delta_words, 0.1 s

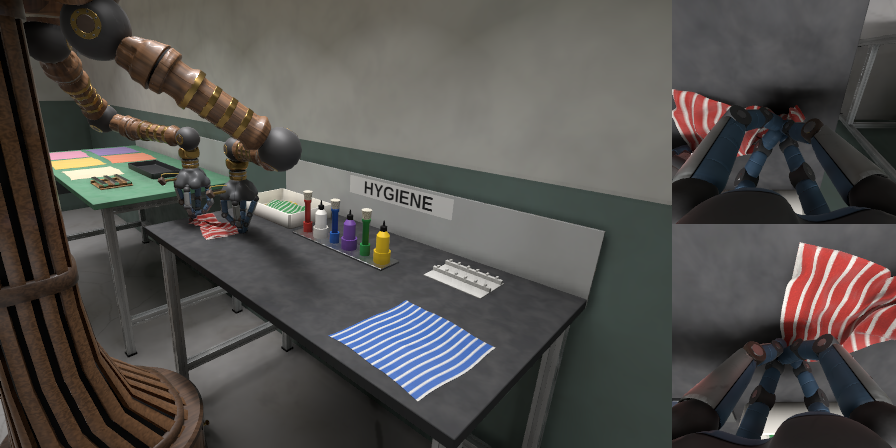R -329 507 1389, 1 100 1, 2 -1 100, 2, tips 0 -8 181, 2 2 163, 4 14 179, -7 1 182. L -520 489 1471, 0 100 0, -100 0 2, 0, tips 0 1 176, 15 -1 171, 5 -13 168, -6 -9 182. Base. Camera 529, 1 33 94, 100 -2 0

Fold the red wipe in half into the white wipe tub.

R left 1 down 6 near 1 tipaway 0 close 2t500535473i491497495m496457464r551499459 L right 1t500475480i475501482m496515490r552509458 B500500500
